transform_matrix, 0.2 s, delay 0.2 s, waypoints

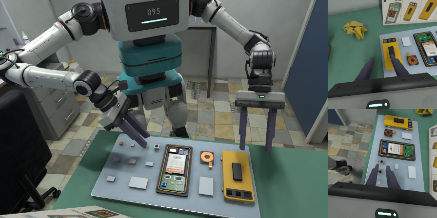R 435 -157 64, 29 48 -83, 86 -51 0, 28. L 627 140 92, 53 -31 -79, -51 -86 0, 62. Base. Camera 931 -235 585, -74 24 -62, 34 94 -6
right matrix: 0.423 0.858 0.290 0.435 0.710 -0.513 0.482 -0.157 0.563 0.002 -0.827 0.064; gripper: 0.028
left matrix: 0.674 -0.512 0.533 0.627 -0.404 -0.859 -0.313 0.140 0.618 -0.004 -0.786 0.092; gripper: 0.062
base: 0.000 0.000 0.000

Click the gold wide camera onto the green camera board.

right matrix: 0.424 0.860 0.284 0.430 0.711 -0.511 0.484 -0.158 0.561 -0.003 -0.828 0.058
left matrix: 0.675 -0.511 0.533 0.627 -0.404 -0.859 -0.313 0.139 0.618 -0.005 -0.786 0.092
